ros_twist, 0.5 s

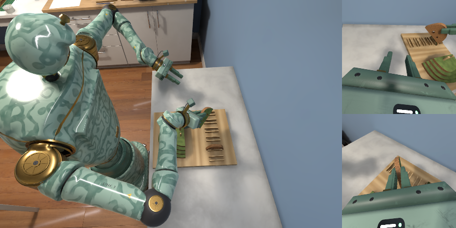R 557 35 166, 71 46 -54, 65 -72 25, 11. L 469 268 152, 79 -36 -50, -41 -91 0, 36. Base. Camera 430 -378 855, -2 52 -85, 100 -4 -4

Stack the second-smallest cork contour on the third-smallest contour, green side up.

right_twist: {linear: {x: -0.086, y: -0.030, z: 0.000}, angular: {x: -0.38, y: -0.38, z: 0.44}}
right_gripper: {position: 0.000}
left_twist: {linear: {x: 0.000, y: 0.000, z: 0.000}, angular: {x: 0.00, y: 0.00, z: 0.00}}
left_gripper: {position: 0.036}
cmd_vel: {linear: {x: 0.000, y: 0.000}, angular: {z: 0.000}}
